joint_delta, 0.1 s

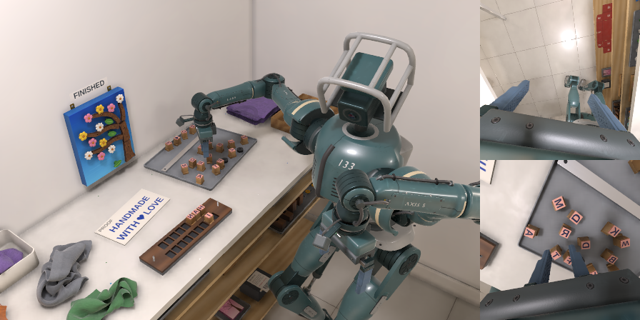R joints 99 106 -96 110 -91 92 19, 286 -529 901, 1 0 -100, -25 -97 0, 33. L joints -9 129 32 98 132 -100 26, 369 348 1165, 0 0 -100, 0 -100 0, 110. Torso joints 332. Base. Camera 866 832 1927, -38 -71 -59, -88 48 -1

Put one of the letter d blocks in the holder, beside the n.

R490548493463486485475500 L500501500499500499499500 T499 B500500500
